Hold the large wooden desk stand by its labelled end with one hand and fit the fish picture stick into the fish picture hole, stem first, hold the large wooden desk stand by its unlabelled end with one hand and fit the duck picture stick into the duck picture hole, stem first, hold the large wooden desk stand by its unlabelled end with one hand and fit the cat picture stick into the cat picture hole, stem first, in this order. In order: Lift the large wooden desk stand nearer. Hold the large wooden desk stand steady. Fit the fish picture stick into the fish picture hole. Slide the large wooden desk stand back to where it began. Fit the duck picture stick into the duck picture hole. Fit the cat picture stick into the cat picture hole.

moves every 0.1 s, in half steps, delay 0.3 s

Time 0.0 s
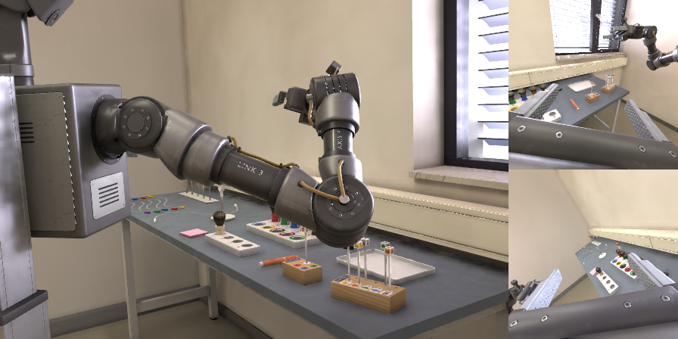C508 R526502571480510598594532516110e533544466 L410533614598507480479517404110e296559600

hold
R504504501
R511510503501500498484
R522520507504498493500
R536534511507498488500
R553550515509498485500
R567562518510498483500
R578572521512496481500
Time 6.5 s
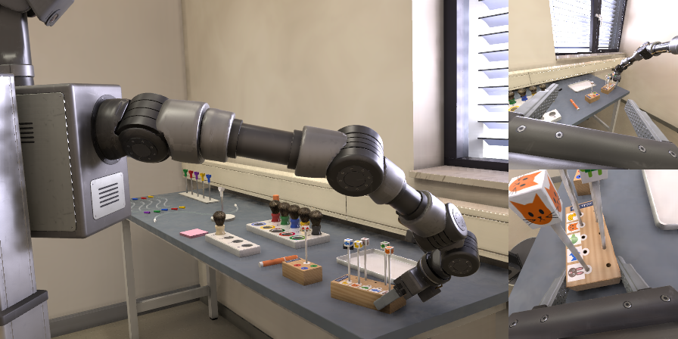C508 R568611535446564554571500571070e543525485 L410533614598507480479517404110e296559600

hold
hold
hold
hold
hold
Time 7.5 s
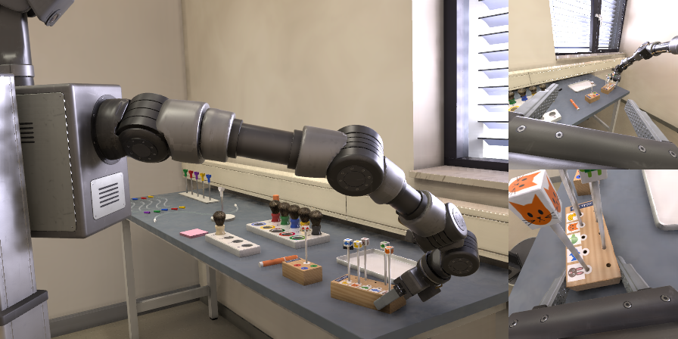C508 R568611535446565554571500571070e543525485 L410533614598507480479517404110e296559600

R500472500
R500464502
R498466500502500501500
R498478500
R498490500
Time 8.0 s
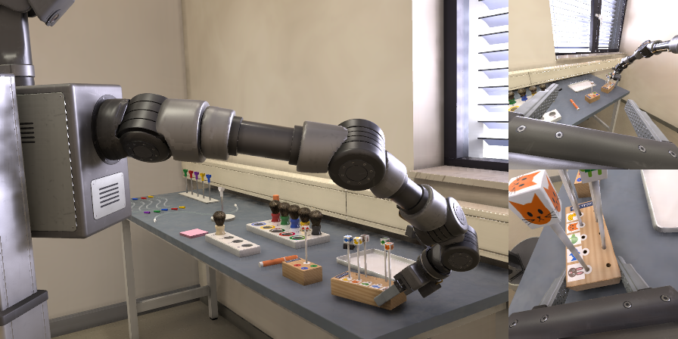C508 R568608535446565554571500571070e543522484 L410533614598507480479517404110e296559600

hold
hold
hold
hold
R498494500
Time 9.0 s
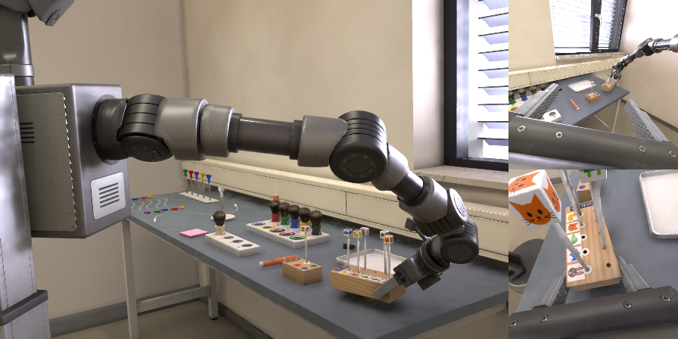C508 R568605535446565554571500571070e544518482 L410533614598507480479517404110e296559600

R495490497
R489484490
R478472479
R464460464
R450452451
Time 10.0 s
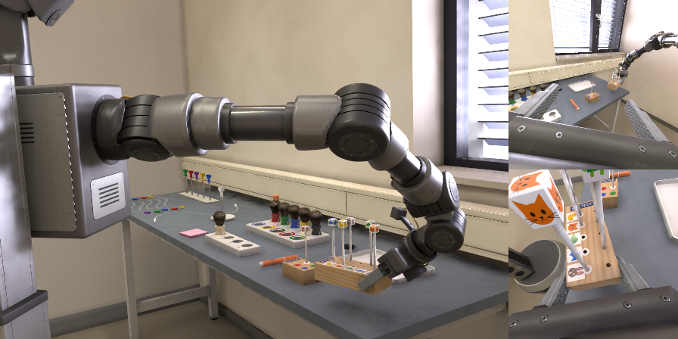C508 R558596525446565554571500570070e541507466 L410533614598507480479517404110e296559600

R425488523500494502500
R426492550502492501500
R427498568502490501500
R427500578500490502500
R426500581501490504500
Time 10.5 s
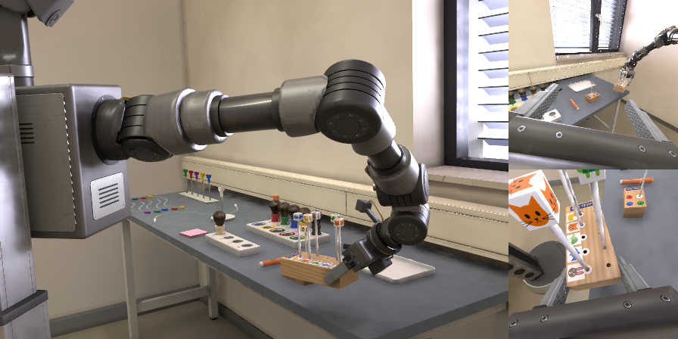C508 R539591521445565552569500573070e536498454 L410533614598507480479517404110e296559600

R426500583502490501500
R426502583502490501500
R426502583502490501500
R426502583502490501500
R428502580500492502500
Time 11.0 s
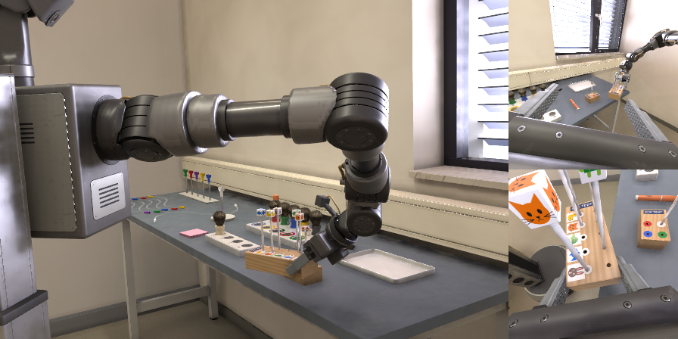C508 R520591541440565547562500578070e540503461 L410533614598507480479517404110e296559600

R426500581500490502500
R428500580502490501500
R426502583502490501500e506532589
R426502583502490501500
R428500582502490501500 L497502503
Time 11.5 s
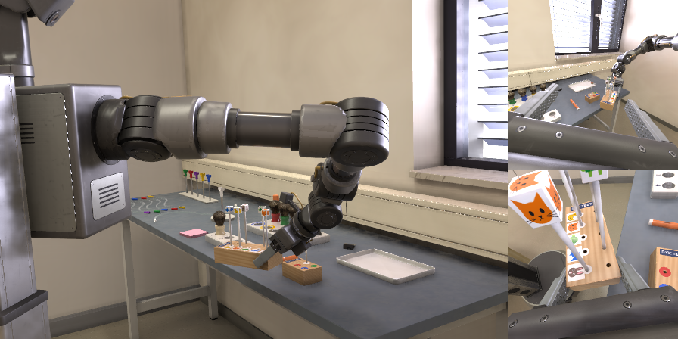C508 R499593565436565541554500584070e544512479 L410533614598507480479517404110e296559600

R427502578500492502500 L494510508500500502500
R430502580500492502500 L488520518500500506484
R428502582502490501500 L481534530499500513500
R426502583502490501500 L472550542498500517500
R426502583500490502500 L462564555497500521500
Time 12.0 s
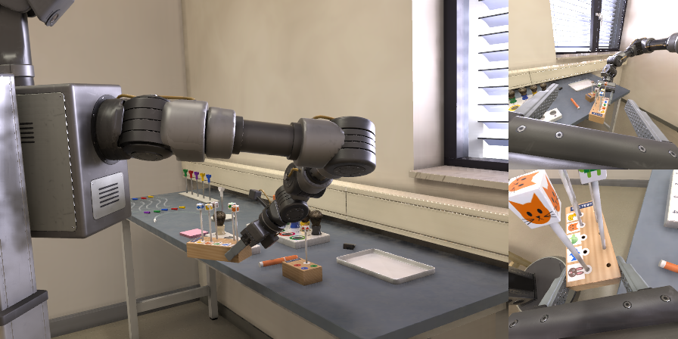C508 R480594586433565536547500588070e544520503 L410534615598508480479517404110e295558600

R428500582500492502500 L457574565498500525500
R428500580502492501500 L454578570499500527500
R430502580502492501500 L454580570499500527500
R428502580500490502500 L454580570499498529500
R428502582500490500500 L454580570499498529500
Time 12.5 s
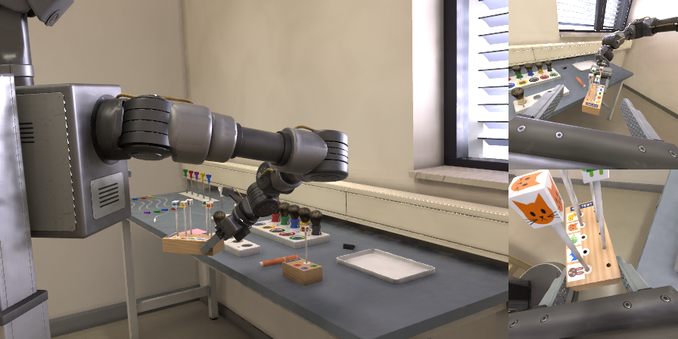C508 R461595608430565530539500592070e535527530 L401550629595525480476511404094e291552602

R428502582502490500500 L453580568499500527500
R431502577502492501500 L460576562498500525500e529450532
R437502570502492501500 L472570553500500523500e535452530
R447500559502494501500 L490560540501498520500e536462526
R457498548500496502500 L504554526500498515500e537480517
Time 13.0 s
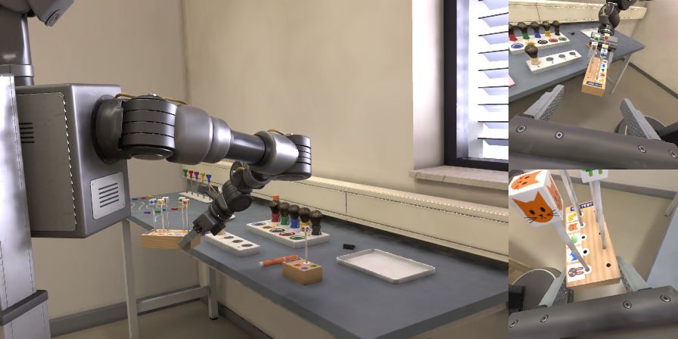C508 R442597629427565523530500595070e518530555 L389571647586546479474504403094e293541609

R470500535500496502500 L519546510501500510500
R481498523 L531538498
R490498511 L533528492
R497496503 L527518491
L516508496
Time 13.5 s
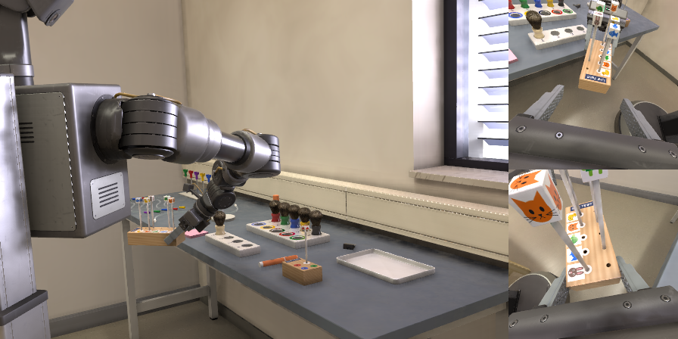C508 R431598643426564520525500597070e501530570 L389585654579557479474500403094e303533615

hold
hold
hold
hold
hold
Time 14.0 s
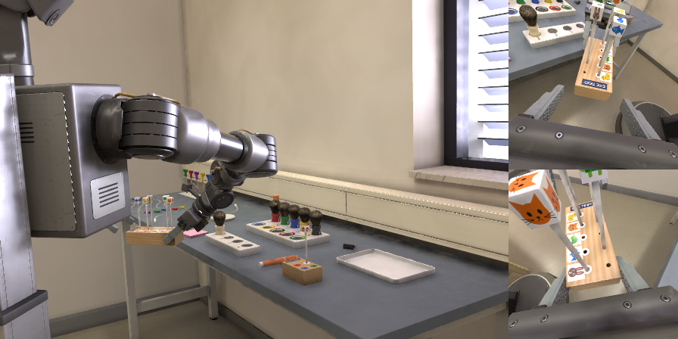C508 R430597644426564520526499597070e499530571 L394589653579557479474500403094e307536615

hold
R501500498 L500498498
hold
hold
hold
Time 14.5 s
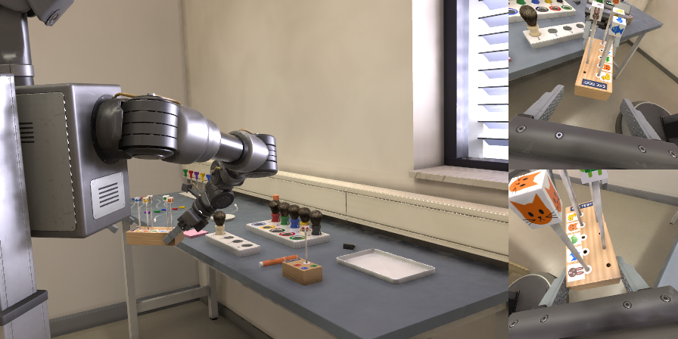C508 R430598644426564520526499597070e499530571 L394589653579557479474500403094e307536615

L515508494
L531518490
L542526487
L543530489498498499500
L541528490
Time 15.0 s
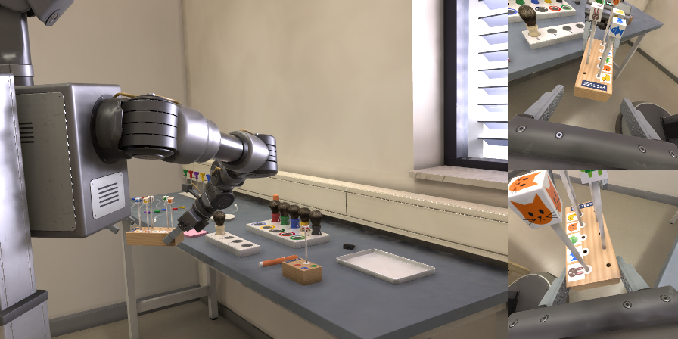C508 R430598643426564520526499597070e499530571 L395590652579557479474500403094e307536615

L533524492500500500500
L523516492
L515510494
hold
hold
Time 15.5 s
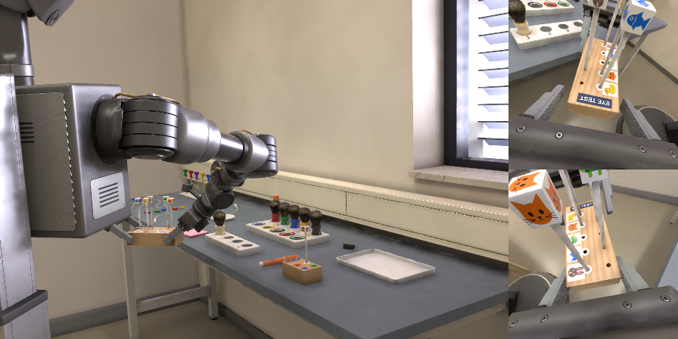C508 R430598644426564520526499597070e499530571 L405597650579557479474499403094e315541614

L498500500500498500460
L500500500500500500460
L500500498500500500460
L500498498500500500460
L500500500500500500460
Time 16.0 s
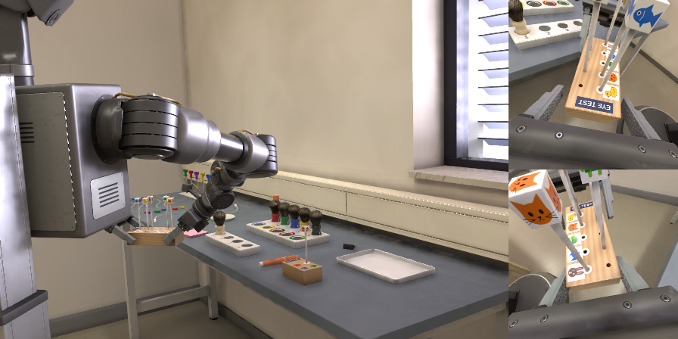C508 R430598644426564520526499597070e499530571 L407598650580557479475499403094e316542614

L500498500500500500490
L500498498500500500490
L500500498500500500490
hold
hold
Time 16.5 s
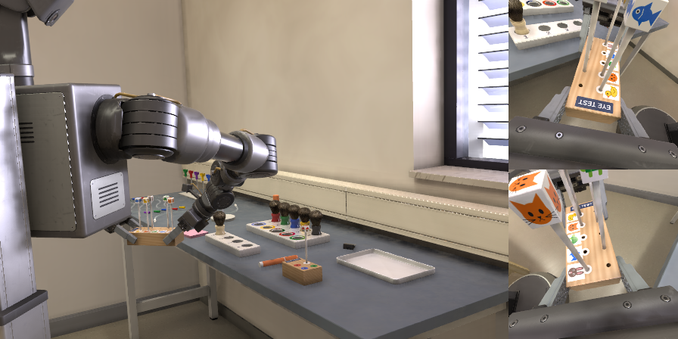C508 R430598644426564520526499597070e499530571 L407598650579557479475499403070e317542614

hold
hold
R500496500
hold
hold
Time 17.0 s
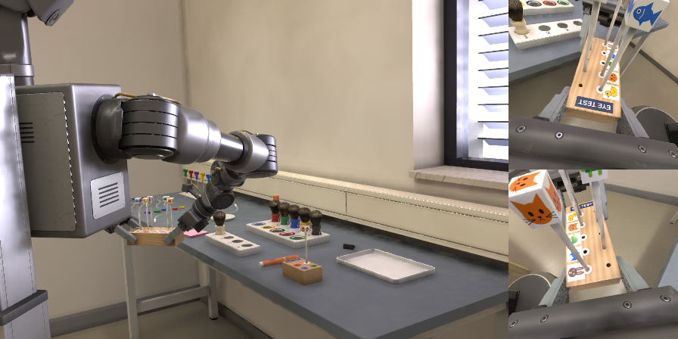C508 R430598643426564520526499597070e499530571 L407598650580557479475499403070e316542614

R500498500500500500516
hold
hold
hold
hold
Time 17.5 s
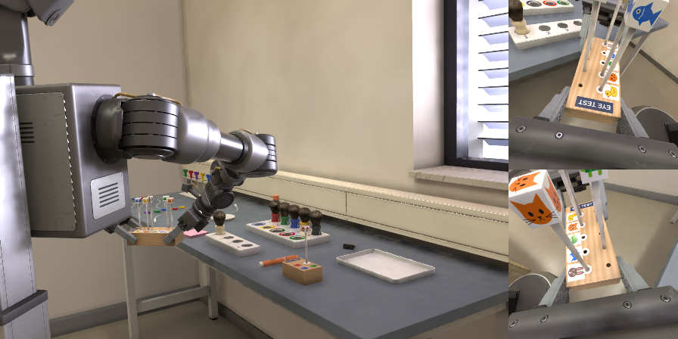C508 R430598644426565520525500597070e499530572 L407598650580557479475500403070e316542614

hold
R503498497500500500508
R509492496
R521480493 L500496500
R534468489
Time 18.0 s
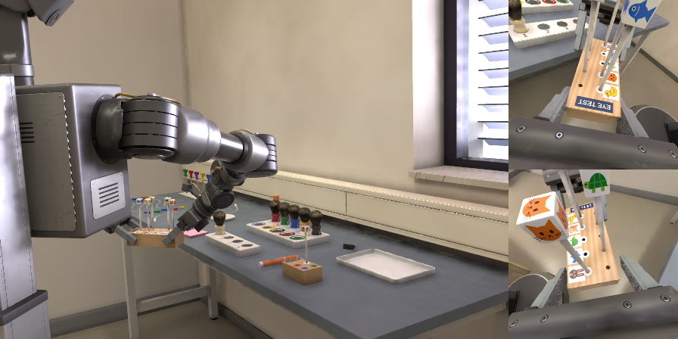C508 R430598644426564520525500597092e499530571 L407598649579558479475499403070e317542614

R542460487500504500460 L500496500501498498500
R537460484500510502460 L500496498501496498500
R527466483500518502460 L499498496500492498500
R513472480500528502460 L501498496500486498500
R504474483500534502460 L503498495500480498500
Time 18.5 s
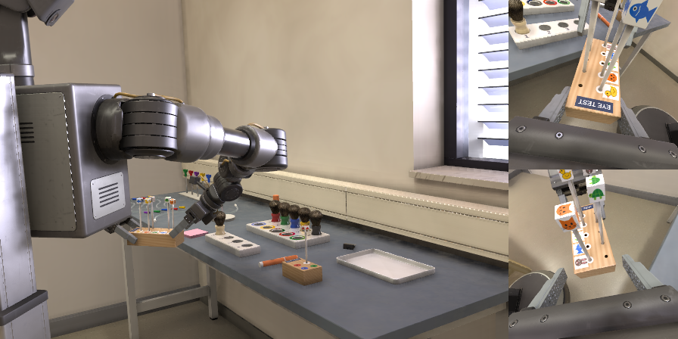C508 R438591641427564521527499596085e505526568 L407598650579558480476500403070e316542614

R499476482501536504463 L503498495500474498500
R494478483503538503500 L503496495500470498500
R488478485503538503500e522512472 L500498494500470498500
R477478489503538503500e511508485 L500498494500470498500
R467482494503538503500 L500498494500470498500
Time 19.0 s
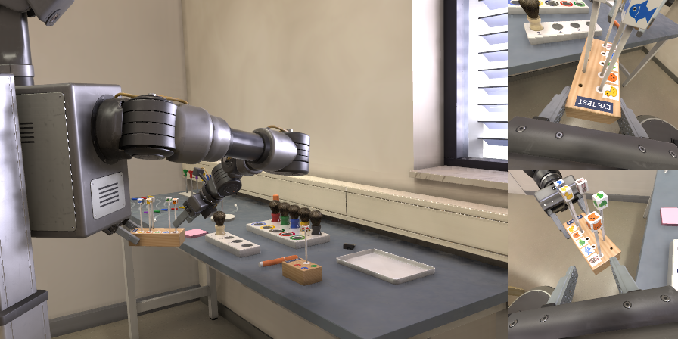C508 R440584637434563541552500585052e518528557 L407598649581558494493500400070e309548610

R456484497503540503500 L501496496500472498500
R447484501502538501500 L501498496500476498500
R437484504502538501500 L501498496501484498500
R429486506502538501500 L501498496501490498500
R426488509502538501500 L500498498500494498500
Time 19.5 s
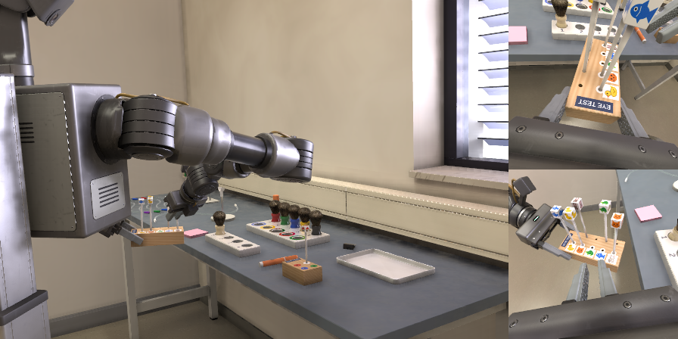C508 R432579635451560563579500562017e519532554 L408598648580558516520499402070e301557603

R428488510502536501500
R440494515502530501500
R457504519502520500500
R474510521502510500500
R490510517
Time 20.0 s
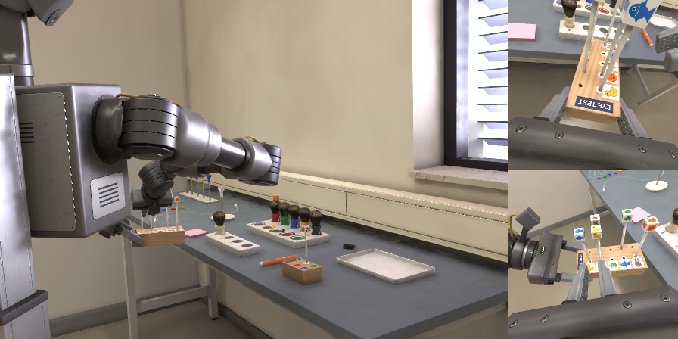C508 R416576637471558576593500536017e501535569 L408598647578558522527499404070e299559601

R499508511
R499504502500500500500
R498500500
hold
hold
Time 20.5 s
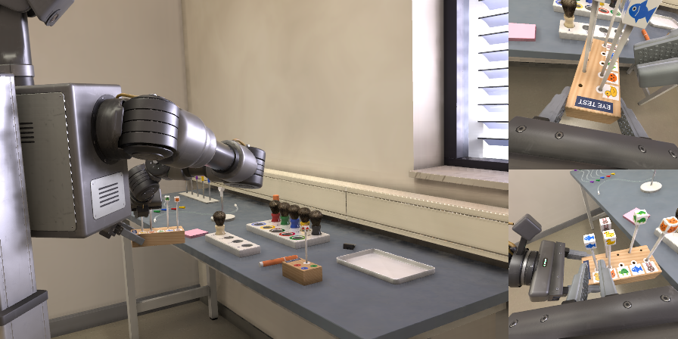C508 R410578642478557579596500527017e491537574 L408598647578558521527499404070e299559601

R501504504499500502500
R501510510497500505500
R498514517
R497514519
R495514520
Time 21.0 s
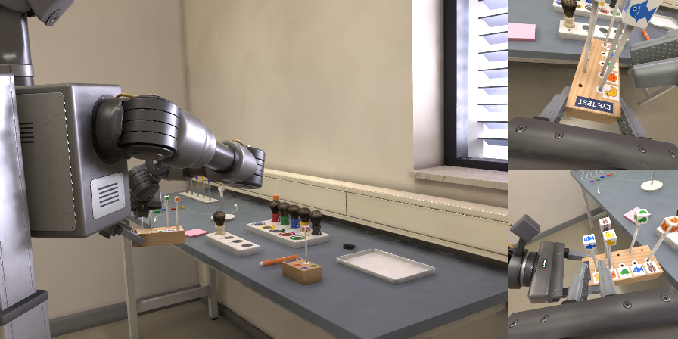C508 R409578642478557579596501527017e491537574 L408598647579558521527499404070e299559601

R494514518
R495510512
R498506507
hold
hold
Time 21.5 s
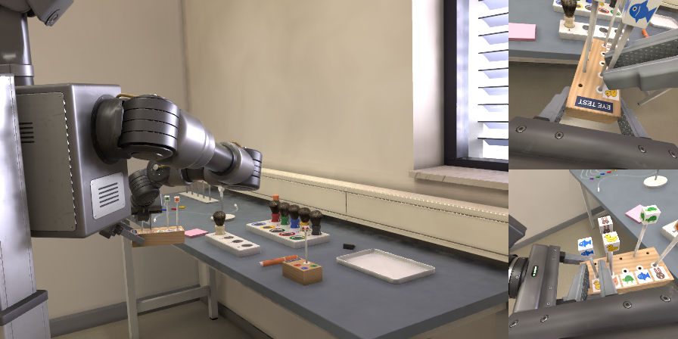C508 R408582647477558578596503527017e489538574 L408598647578558521527499404070e299559601

hold
R500498500498500500483
hold
hold
hold
hold
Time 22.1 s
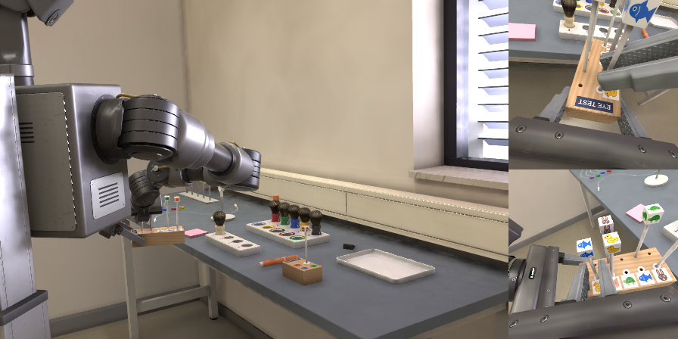C508 R408583648477558578596503526017e488538574 L408598647579558521527499404070e299559601

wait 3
R500490500
R500476500
R502458500
R502448500
R502452500
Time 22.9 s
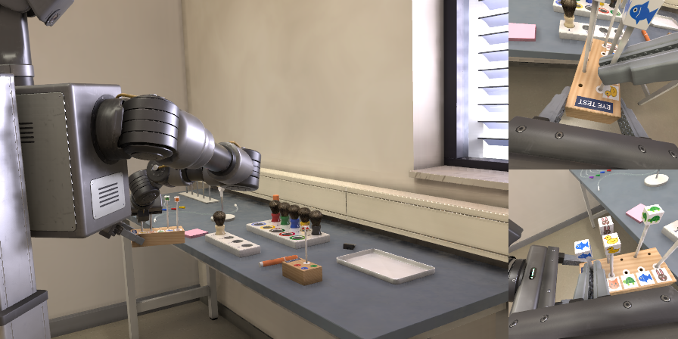C508 R408583648477559578596503527004e488538574 L408598647579558521527499404070e299559601

R500464500
R500480500500500500500
hold
hold
hold
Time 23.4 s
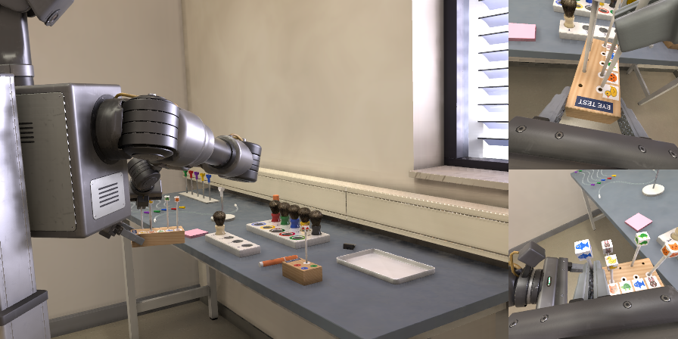C508 R409572648477558578596503527004e488533576 L408598647579558521527499404070e299559601

R501500489
R505500480
R515498469
R525498469
R538500480
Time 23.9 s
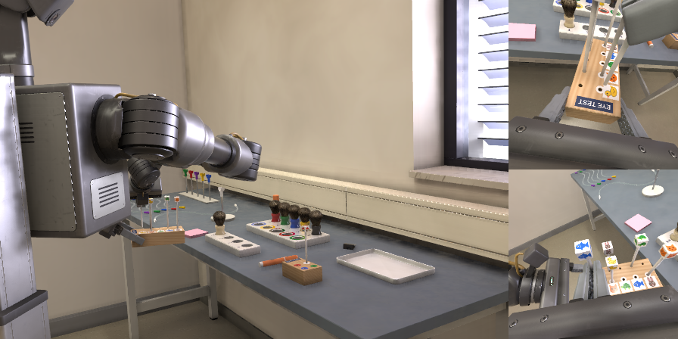C508 R409571647476558578596503527004e488532576 L408598647579558521527499404070e299559601

R549502498
R555502513
R554502519
R544502526e525488485
R531502531
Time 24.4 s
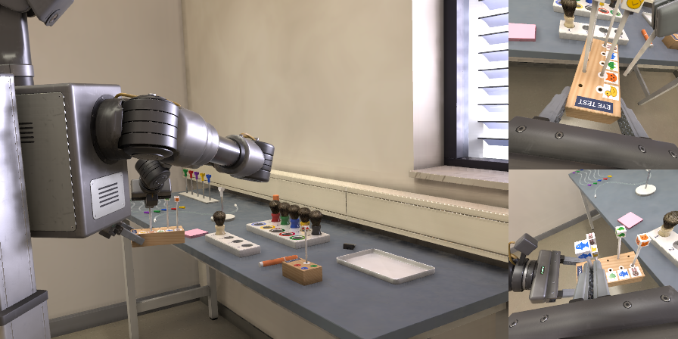C508 R418571643477558578596503527004e496533572 L408598647579558521527499404070e299559601

R520502536
R515504535
R509506527
R506510515
R501510504
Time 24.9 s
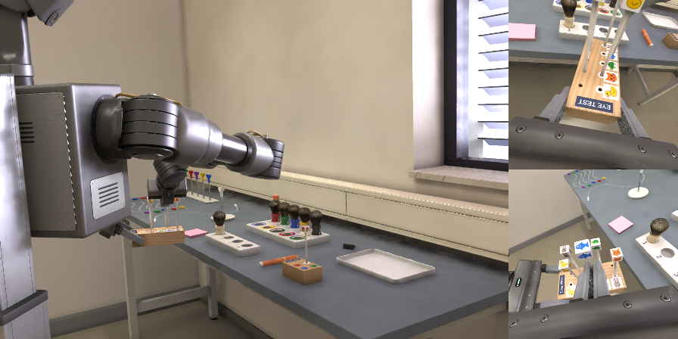C508 R427572651477559578596503527004e502531569 L408598647579558521527499404070e299559601

R500506500
hold
hold
R500504498500500498500
R500506498
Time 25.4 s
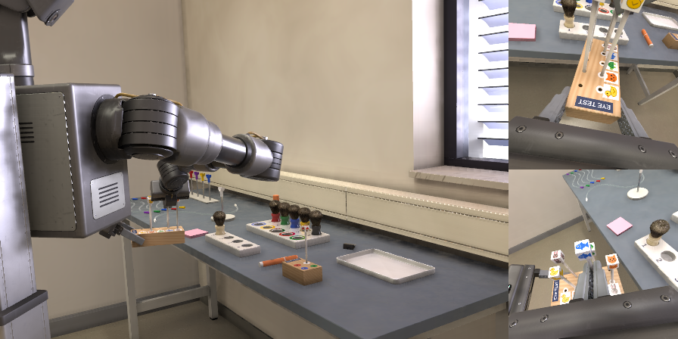C508 R428574654477558578596503527004e502532569 L408598647579558521527499404070e299559601

R500510498
R500512498
R500510498
hold
hold
hold
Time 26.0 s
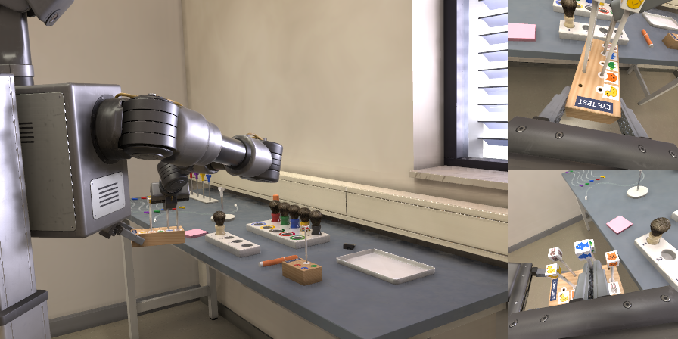C508 R428576654477559578596502527004e501533569 L408598647579558521527499404070e299559601

R500504500
R500510500
R500520498
R500524498502502500500
R500524498
R500522498
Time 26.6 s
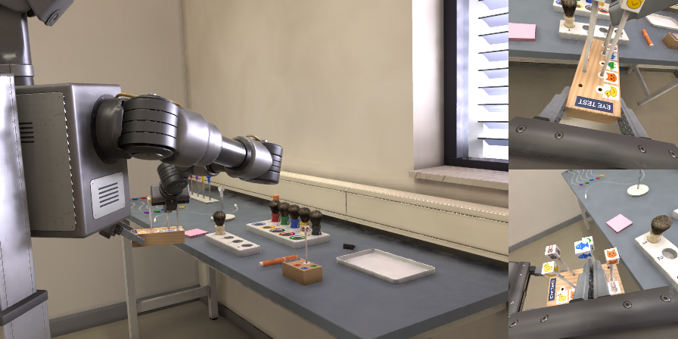C508 R428578654477559578596503527004e501534568 L408598647578558522527499404070e299559601

R500514500500500502500
R500508500
R500504498
hold
hold
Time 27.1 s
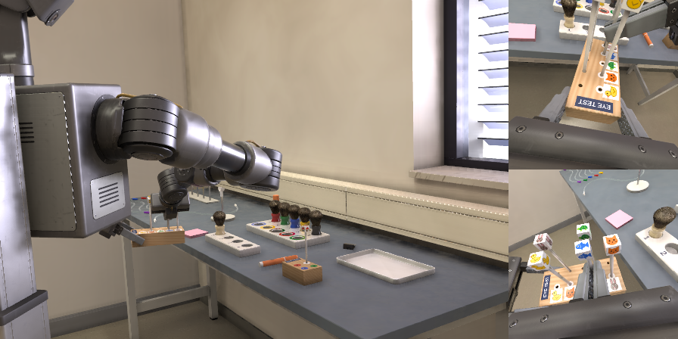C508 R428583654478558578597502526004e501538567 L408598647579558521527499404070e299559601

L500496500501500498500
R500500500500500500513
hold
hold
hold
R500498498
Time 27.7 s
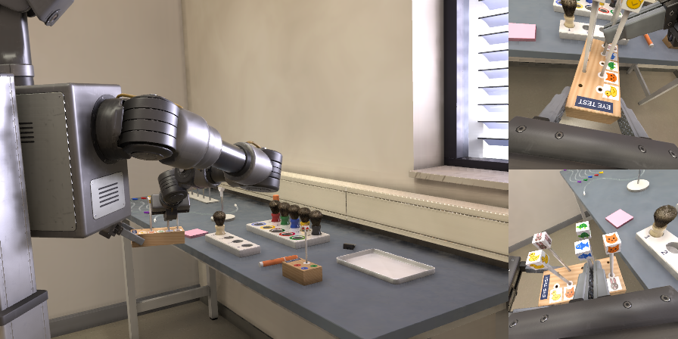C508 R428584654477558578597503526004e501538567 L408598647578558522527499404070e299559601

R502494493
R504488484
R510478473
R513472462500498500540
R516474459500490500540 L500496498501502498500
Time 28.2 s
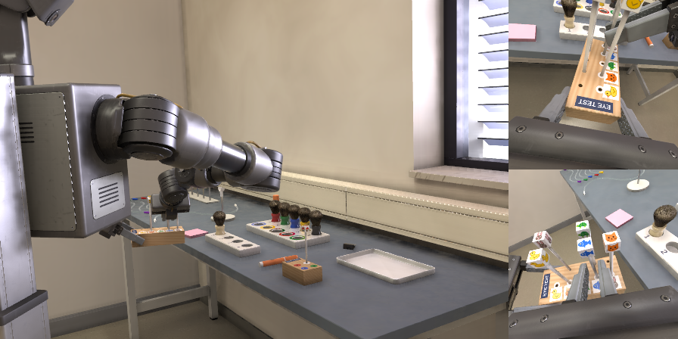C508 R428583653477558578597503526017e501538567 L408598647579558522527499404070e299559601

R519482460500482498540 L500496500501504498500
R525494467498472499540 L500498500500510498500
R527504470498466499540 L500498502500514498500
R528508472498462499531 L500496502501518498500
R527508475500460498500 L499496502501522498500
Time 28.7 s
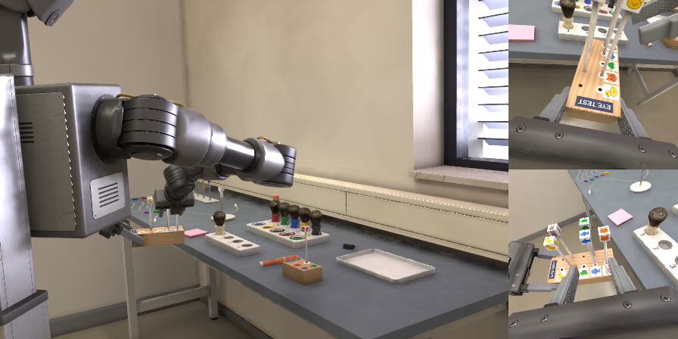C508 R432578643471558576594502534056e509535562 L408598647579558520525500403070e299559601

R524508480500460498500 L497496505501524498500
R521512484500460498500 L497498505501524498500
R516512490497460497500 L499498504501524498500
R515514494497460497500 L497496505501524498500
R511514501499460496500 L497496503501524498500
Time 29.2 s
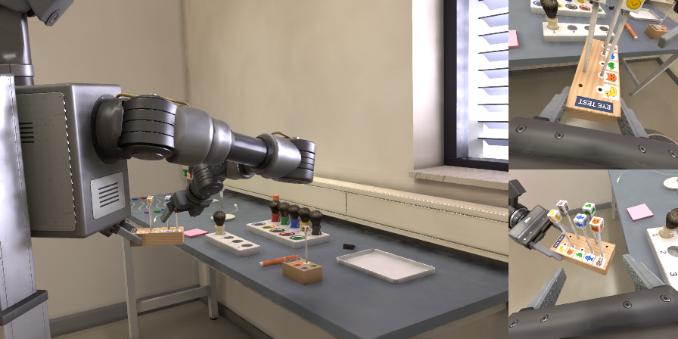C508 R438580638450560563579501561095e520532553 L408598648582557506508500400070e302555605

R508516506499462496500 L497498503501524498500
R503514512499462496500 L499498502500520498500
R500516515499462496500 L499496502500516498500
R500514515500464498500 L499496502502510500500
R500512515500470498500 L498496500501506498500
